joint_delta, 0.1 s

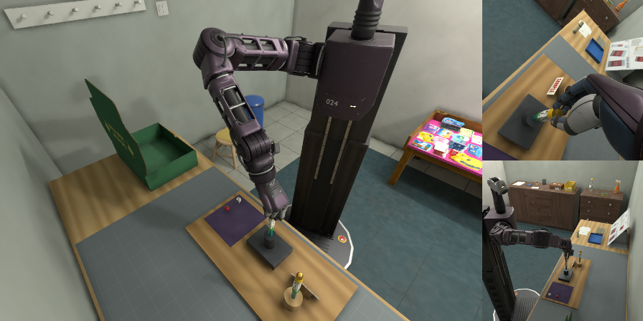R joints 110 34 -136 105 105 -27 -9, 472 -85 200, -7 -17 -98, 39 90 -18, 8, tips 12 29 104, 21 49 105, 5 49 105, -8 34 52, -17 33 47. Torso joints 760. Base. Camera 864 34 727, -67 -36 -65, -45 89 -2

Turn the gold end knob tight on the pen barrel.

R533480456548270524898492t502511497i498494497m500495498r500500500l501500500 B500500500
